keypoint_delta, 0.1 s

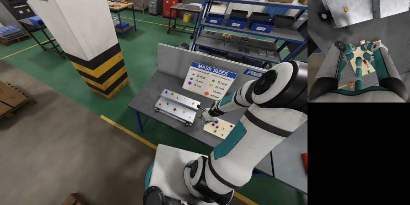R 417 748 388, 11 97 23, 99 -9 -9, 27, tips 0 -22 146, 21 -7 146, 12 17 147, -13 18 146, -20 -7 146. Base. Camera 866, 0 81 59, 100 0 0

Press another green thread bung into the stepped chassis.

R548501480499504477490507476t500500500i500500500m500500500r500500500l499500500
